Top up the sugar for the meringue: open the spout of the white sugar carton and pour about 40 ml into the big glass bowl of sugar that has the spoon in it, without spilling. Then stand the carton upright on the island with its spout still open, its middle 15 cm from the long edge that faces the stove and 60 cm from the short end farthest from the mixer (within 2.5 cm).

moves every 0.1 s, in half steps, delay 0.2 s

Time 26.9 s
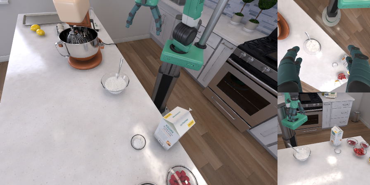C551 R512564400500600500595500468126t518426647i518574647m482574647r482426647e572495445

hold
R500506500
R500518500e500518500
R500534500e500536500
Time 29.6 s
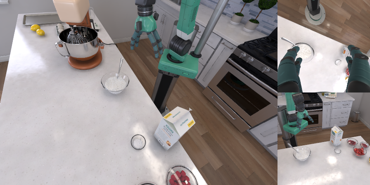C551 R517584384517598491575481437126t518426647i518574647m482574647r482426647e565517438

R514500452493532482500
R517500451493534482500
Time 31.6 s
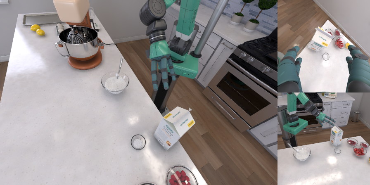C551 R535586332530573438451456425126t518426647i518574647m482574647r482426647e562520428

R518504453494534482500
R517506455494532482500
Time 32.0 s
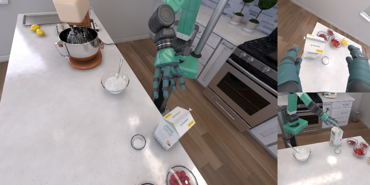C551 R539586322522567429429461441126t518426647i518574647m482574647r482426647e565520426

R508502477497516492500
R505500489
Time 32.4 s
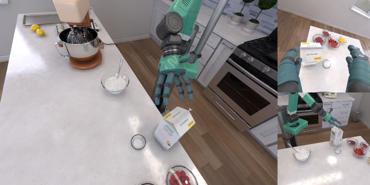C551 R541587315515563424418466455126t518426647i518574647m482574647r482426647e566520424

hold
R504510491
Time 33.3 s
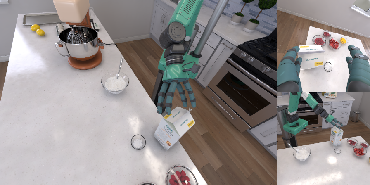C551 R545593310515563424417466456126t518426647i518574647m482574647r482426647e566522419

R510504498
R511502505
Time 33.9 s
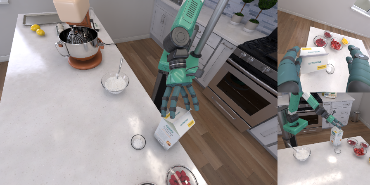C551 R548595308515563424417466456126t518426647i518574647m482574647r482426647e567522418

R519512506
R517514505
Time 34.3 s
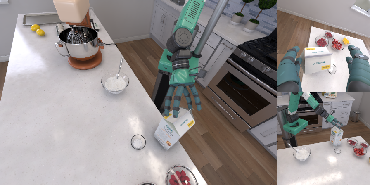C551 R552596310514563424417466456126t518426647i518574647m482574647r482426646e569521419

R508514506
R507514505
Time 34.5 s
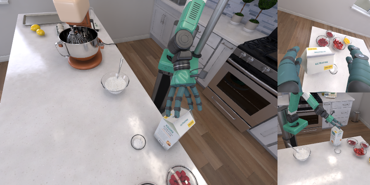C551 R553598311514563424417466456126t518426647i518574647m482574647r482426646e569521419

R502510505
R497504507
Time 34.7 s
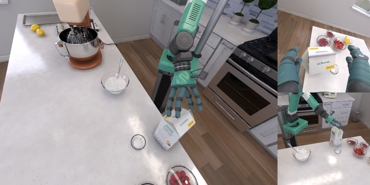C551 R554599311514563424417466456126t518426647i518574647m482574647r482426647e570521419

R487496516
R477490529
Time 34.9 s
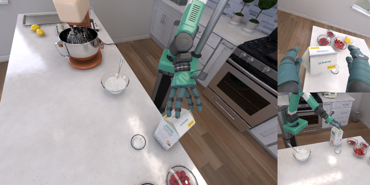C551 R555600312514563424417466456126t518426647i518574647m482574647r482426647e570521419

R463488547
R453494558501498498500
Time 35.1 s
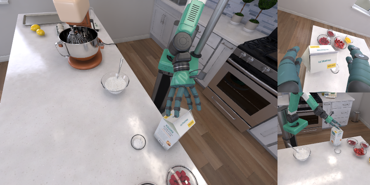C551 R554600313514563424417466456126t518426647i518574647m482574647r482426647e569521420

R455522548506494492500
R464548528512490483500
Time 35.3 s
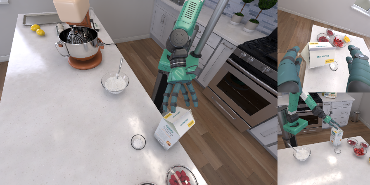C551 R550599317514563424417466456126t518426647i518574647m482574647r482426647e569520423

R473574508517486477500
R479582498517484475500
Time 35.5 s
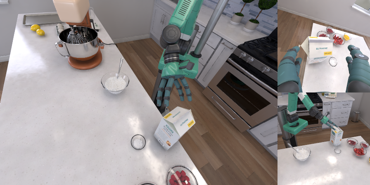C551 R545600323517563425417468455126t518426647i518574647m482574647r482426647e567519425

R484582496515486474500
R487572495515488476500
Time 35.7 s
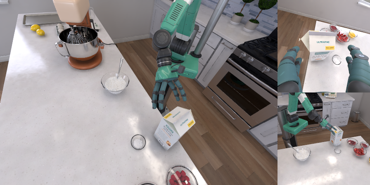C551 R543607324526566429417478449126t518426647i518574647m482574647r482426647e561522420

R490556498512490483500
R492538499507492488500
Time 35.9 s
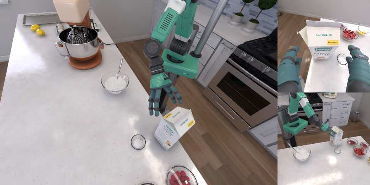C551 R541616324536567435418489444126t518426647i518574647m482574647r482426647e554527413

R497518501
R498506499
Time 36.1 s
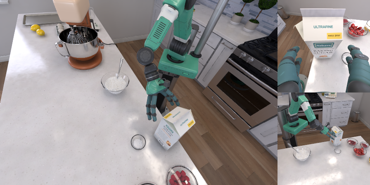C551 R540622324543567439420497440126t518426647i518574647m482574647r482426647e549532408

hold
hold
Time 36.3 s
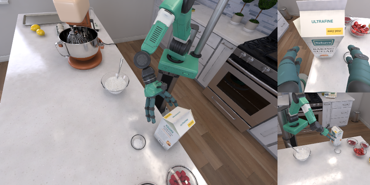C551 R540625324546567441421500439126t518426647i518574647m482574647r482426647e547534406

R507510490t500505500i500495500m500495500r500505500
R514520482
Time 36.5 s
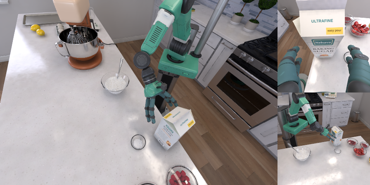C551 R540625324546567441421500439126t518426647i518574647m482574647r482426647e547534406

R519528476r500505500
R520530474t500503500i500496500m500496500r500504500
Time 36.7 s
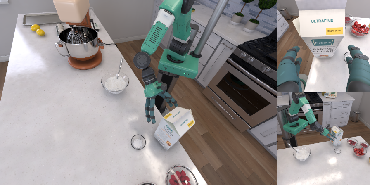C551 R540625323545567441421500439126t518427647i518573647m482573647r482427647e547535406

R521532472t500503500i500496500m500496500r500505500
R521532470t500503500i500496500m500496500r500504500
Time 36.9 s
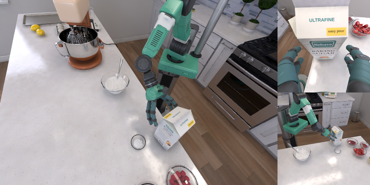C551 R542628321545567441421500439122t518431647i518569647m482569647r482431647e547536403

R520528474t500503500i500496500m500496500r500504500
R515522480t500503500i500496500m500496500r500504500
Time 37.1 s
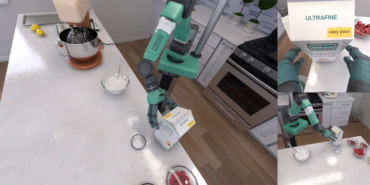C551 R544631318546567441421500439117t518433647i518566647m482566647r482434647e547538401

R509512489t500503500i500496500m500496500r500504500
Rt500503500i500496500m500496500r500504500
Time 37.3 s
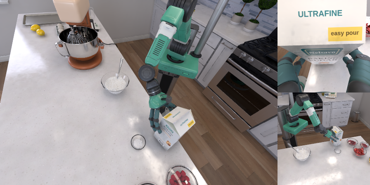C551 R546634315546567441421500439113t518435647i518564647m482564647r482437647e547540398

Rt500503500i500496500m500496500r500504500
Rt500503500i500496500m500496500r500504500
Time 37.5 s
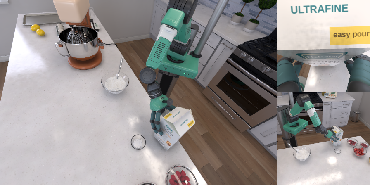C551 R548636314545567441421500439108t518437647i518561647m482561647r482439647e548541396

Rt500503500i500496500m500496500r500504500
Rt500503500i500496500m500496500r500504500
Rt500503500i500496500m500496500r500499500
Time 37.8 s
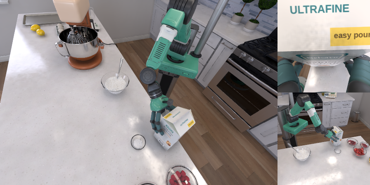C551 R548636314545567441421500439101t518441647i518557647m482557647r482443647e548541396

Ri500496500m500496500
Rt500502500i500495500m500495500r500506500
Rt500510501i500485501m500485501r500518501
Rt500518500i500475499m500475499r500528499
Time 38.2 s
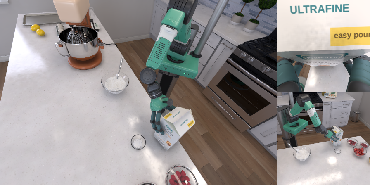C551 R548636313545567441421500439096t518443647i518554647m482554647r482442647e548541396

Rt500519500i500473499m500472499r500529499
hold
R500490500i500473498
R500472500
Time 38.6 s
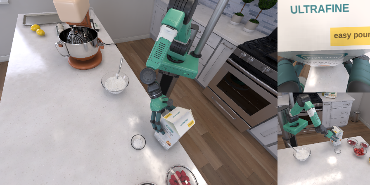C551 R548636314545567441421500439091t518445647i518552647m482552647r482446647e548541396

R497452501
R496436505
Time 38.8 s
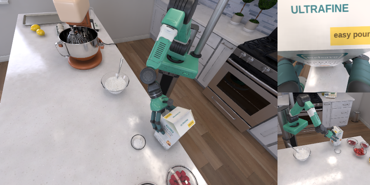C551 R548635313545567441421500439091t518445647i518552647m482552647r482446647e548541396

R482434512496500505500
R465442522492498509500
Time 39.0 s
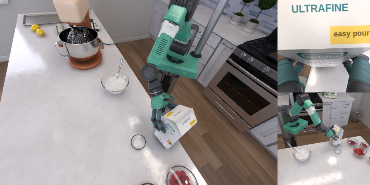C551 R548630314545567441421500439091t518445647i518552647m482552647r482446647e549539398

R443452537486496513500
R424460550481496518500
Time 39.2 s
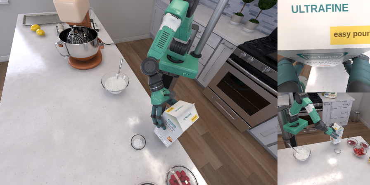C551 R545624315544567440421497439091t518445647i518552647m482552647r482446647e550536401

R413464556479496524500
R410464559478496526500
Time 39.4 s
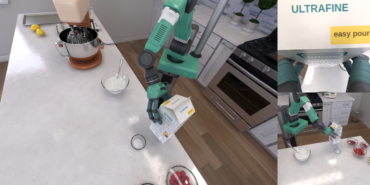C551 R539619319541566437422489438091t518445647i518552647m482552647r482446647e550533406

R410466559479494524500
R410468559479494524500
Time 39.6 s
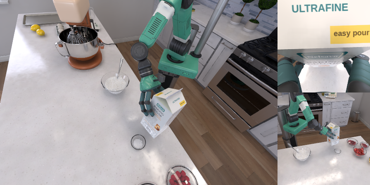C551 R529616325536565433425478438091t518445647i518552647m482552647r482446647e548531411

R408472558478496526500
R411476556476496525500
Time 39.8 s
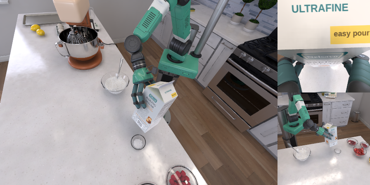C551 R520613330532563429428467438091t518445647i518552647m482552647r482446647e545530416

R414482555476496525500
R411490556476496527500
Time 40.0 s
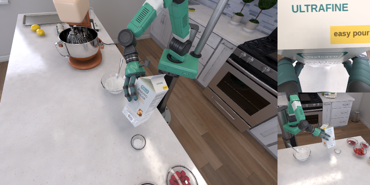C551 R510610336528560425433456440091t518445647i518552647m482552647r482446647e543529420

R413498556476496527500
R414504555473496528500
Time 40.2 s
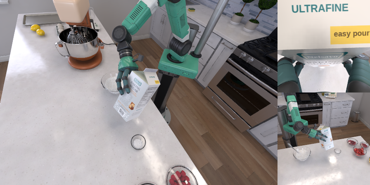C551 R501608341524556421438446443091t518445647i518552647m482552647r482445647e539530424

R416510553471496527500
R416516555471496527500
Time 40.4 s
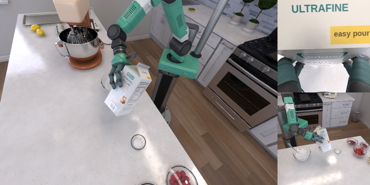C551 R492608347520551416445436447091t518445647i518552647m482552647r482445647e535531427

R416520555471496527500
R414520553471496527500
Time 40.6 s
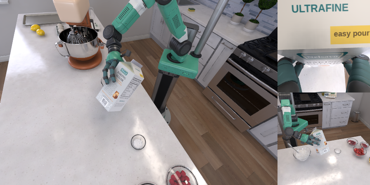C551 R483610352517544412452426453091t518445647i518552647m482552647r482445647e529534430

R417520552471496527500
R420520551470496529500
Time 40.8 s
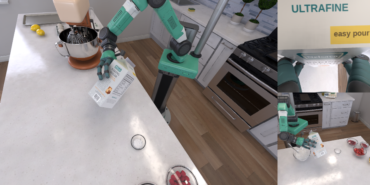C551 R474612358515537408460418460091t518445647i518551647m482551647r482445647e522539432

R429516548470496529500i500475498m500475498
R443512541470498529500
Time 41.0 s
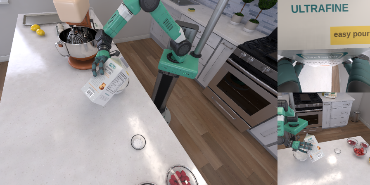C551 R465614363513530405468411468091t518445647i518551647m482551647r482445646e515545435

R464506533471498527500
R481502524469500526500
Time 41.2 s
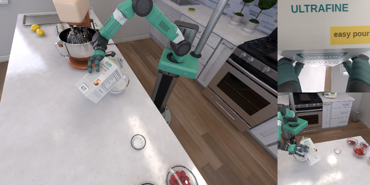C551 R458615367512521403478405476091t518445647i518551647m482551647r482445646e508551438

R495498517469500526500
R503496512472500525500
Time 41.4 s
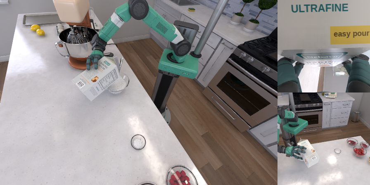C551 R454616370511513402487402485091t518445647i518551647m482551647r482445646e504556441

R508494508476500520500
R507496505483500514500t500522499i500471497m500471497r500533498
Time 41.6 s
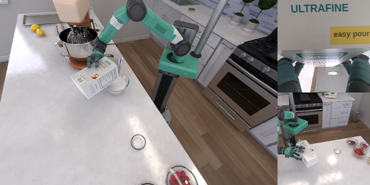C551 R454616372510504401496400495091t518445647i518551647m482551647r482445646e502560442

R503496503487500510500
hold
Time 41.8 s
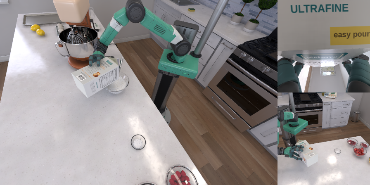C551 R455615373510498401502400502091t518445647i518551647m482551647r482445646e500561442

R502498501
hold
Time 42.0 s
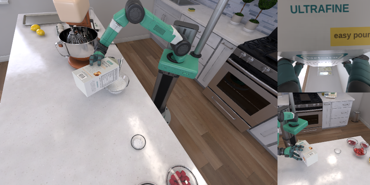C551 R455615373510495401505400506090t519445646i518551647m482551647r482445646e500562442

R502498501497500501500
hold
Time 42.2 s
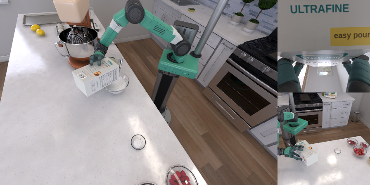C551 R455615373510495401505400506090t519445646i518551647m482551647r482445646e500563442

hold
hold
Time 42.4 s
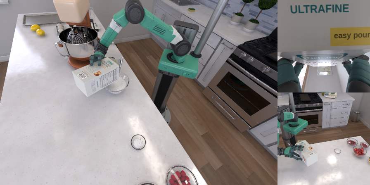C551 R455615373510495401505400506090t519445646i518551647m482551647r482445646e500563442

hold
hold
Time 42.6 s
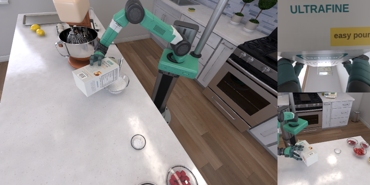C551 R455615373510495401505400506090t519445646i518551647m482551647r482445646e500563442

hold
hold
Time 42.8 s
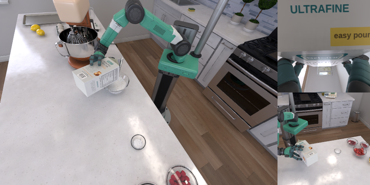C551 R455615373510495401505400506090t519445646i518551647m482551647r482445646e500563442

hold
hold
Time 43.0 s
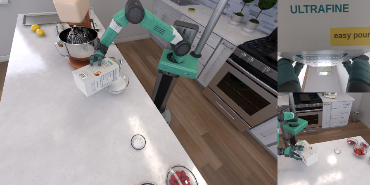C551 R455615373510495401505400506090t519445646i518551647m482551647r482445646e500563442

hold
hold
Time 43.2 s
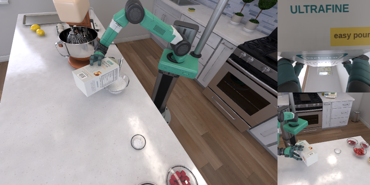C551 R455615373510495401505400506090t519445646i518551647m482551647r482445646e500563442

hold
hold
hold
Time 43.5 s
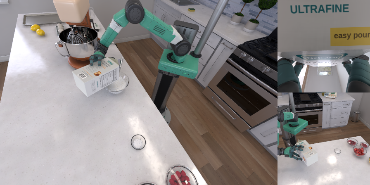C551 R455615373510495401505400506090t519445646i518551647m482551647r482445646e500563442

hold
hold
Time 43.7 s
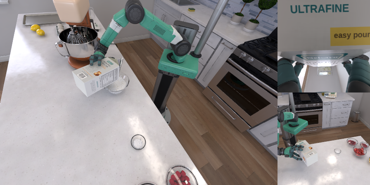C551 R455615373510495401505400506090t519445646i518551647m482551647r482445646e500563442

hold
hold
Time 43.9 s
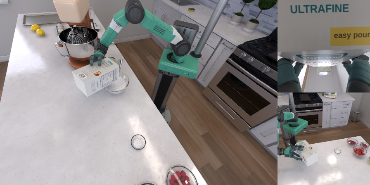C551 R455615373510495401505400506090t519445646i518551647m482551647r482445646e500563442

hold
hold
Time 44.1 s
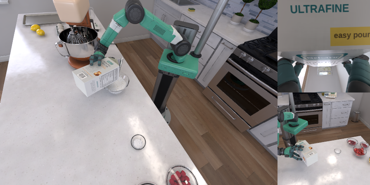C551 R455615373510495401505400506090t519445646i518551647m482551647r482445646e500563442

hold
hold
